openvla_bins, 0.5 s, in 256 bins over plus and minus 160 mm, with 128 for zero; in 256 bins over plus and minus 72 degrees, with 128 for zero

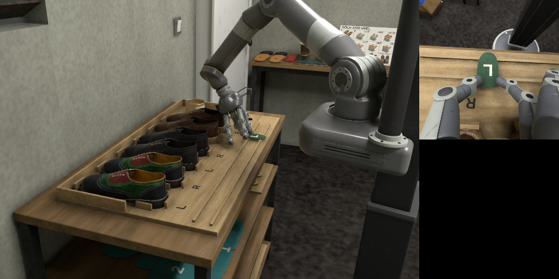R 151 -36 1634, 50 85 17, -32 36 -88, 28, tips 0 -26 176, 30 119 162, 0 25 178, -30 124 157. Base. Camera 641, 2 -92 -39

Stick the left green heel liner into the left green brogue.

128 128 127 128 128 128 22 128 127 127 128 126 131 128 125 127 128 124 132 128 128 128
